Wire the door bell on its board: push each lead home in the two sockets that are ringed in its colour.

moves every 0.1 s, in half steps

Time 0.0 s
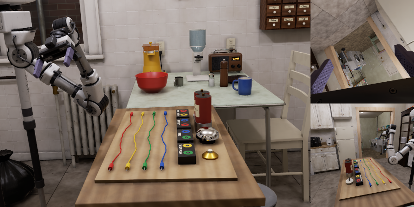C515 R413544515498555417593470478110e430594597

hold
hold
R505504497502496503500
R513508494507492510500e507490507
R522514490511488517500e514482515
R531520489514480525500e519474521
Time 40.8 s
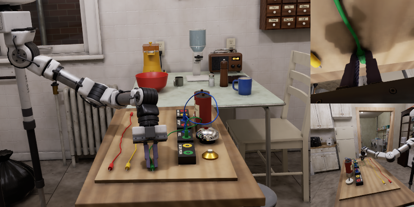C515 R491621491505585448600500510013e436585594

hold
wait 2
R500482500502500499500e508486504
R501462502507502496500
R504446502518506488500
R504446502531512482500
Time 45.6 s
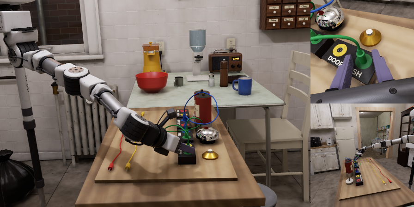C515 R522611505569552550558501419034e426558543

R487490492
R476480482497500499500
R467474476488502496500
R465476480478500493500e548472559
R469480485468500488500e550474570
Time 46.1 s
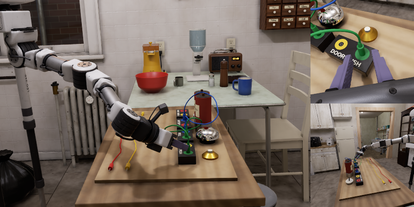C515 R516607500571554545558492419034e434554552

R472484487462502486500e545480573
R473486489455504486500
R472488490449504488500
R466488489444506491500
R463488491443508494500e528508594
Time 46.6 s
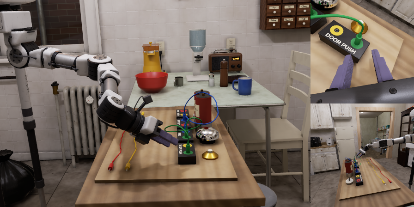C515 R508603497578559520552455428034e444552573

R458486491442510500500e522512596
R456486491444512506500e514522598
R452490493447514513500e506532594
R449492495448514520500e500538591
R446492497451514527500e494540585
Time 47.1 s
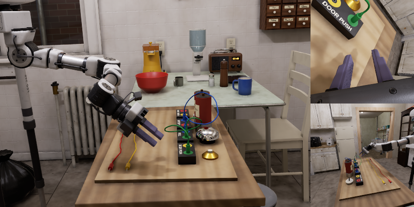C515 R496600495574565481551428452034e447558597

R444492498456512536500e489542574
R447492499463508541500e487538556
R448494498469506547500e487532542
R450496497475502552500e489528527
R451500498478498555500e490526514
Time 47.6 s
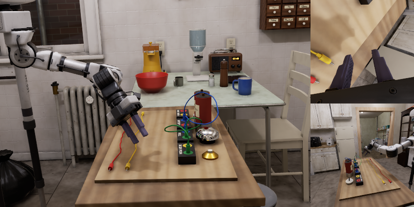C515 R483598495545576454574439471034e444567610

R457510500484492556500e491526504
R462516501488488555500
R470522498492486553500
R477526498495484551500
R483532499497482547500
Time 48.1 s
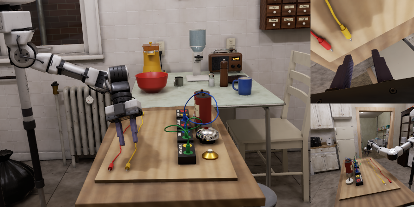C515 R474602495511585448596478485034e442574609

R488534500499484542500e492518488
R493540500500488529500
R497540499500492514500
R497528499
hold
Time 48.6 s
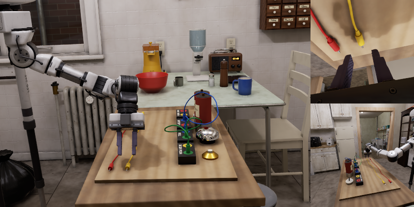C515 R472611495497586448600500495034e440579607

R501502502500500500500
hold
R500504500500500500493
R502512499
R499526498
